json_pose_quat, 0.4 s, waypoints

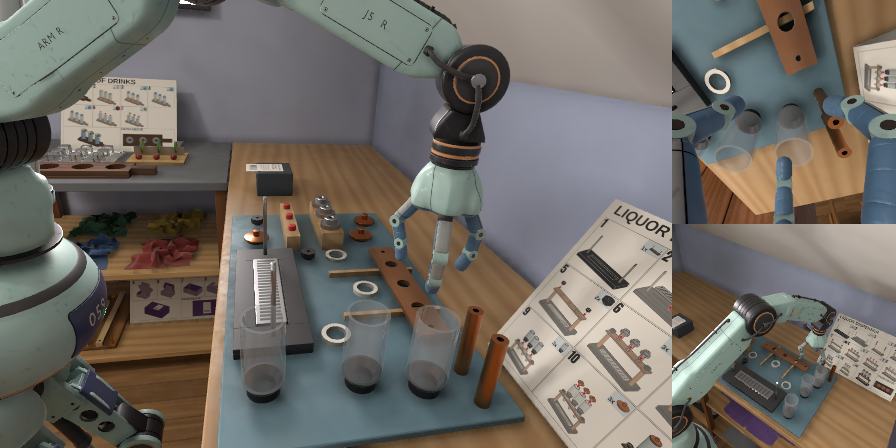R 582 -181 172, -1 1 -100, 60 -80 -1, 82, tips 0 -49 147, 42 25 146, -42 25 146. Base. Camera 328 -634 449, 21 89 -41, 98 -20 7
{"arm": {"position": [0.582, -0.181, 0.172], "rotation": [0.004, -0.948, -0.318, 0.004], "gripper": 0.082, "thumb": [0.000, -0.049, 0.147], "index": [0.042, 0.025, 0.146], "middle": [-0.042, 0.025, 0.146]}, "base": [0.000, 0.000, 0.000]}

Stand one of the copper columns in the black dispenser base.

{"arm": {"position": [0.636, -0.225, 0.155], "rotation": [-0.002, -0.966, -0.260, 0.002], "middle": [-0.043, 0.025, 0.146]}}
